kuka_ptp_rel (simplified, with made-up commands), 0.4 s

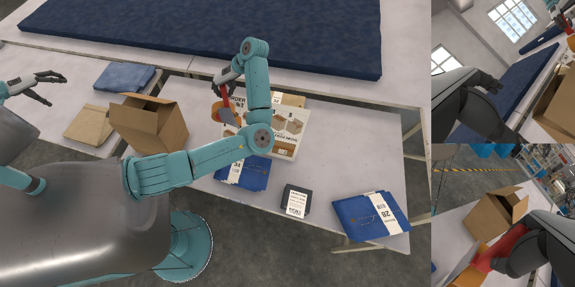R joints 32 70 1 82 103 -106 -66, 379 -484 1210, 3 -1 -100, 31 95 0, 16, tips 14 32 124, 19 62 125, 4 64 125. L joints 57 44 -26 102 92 -68 -20, 506 163 1295, 23 -41 -88, -44 77 -47, 96, tips 15 12 123, 21 -106 124, 4 -106 125. Torso joints 458. Base. Camera -200 -403 1850, 50 0 -87, -19 -98 -11

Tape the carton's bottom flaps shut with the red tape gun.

R: PTP_REL {A1 23.85, A2 3.07, A3 -18.69, A4 -2.03, A5 5.29, A6 -2.92, A7 6.41}
R: GRIP(1.0)
L: PTP_REL {A1 2.83, A2 1.77, A3 0.74, A4 5.97, A5 0.28, A6 -2.00, A7 8.67}
SET_torso({t1 -0.8})
SET_base({forward 0.1, left 0.3, turn_left 0.01})
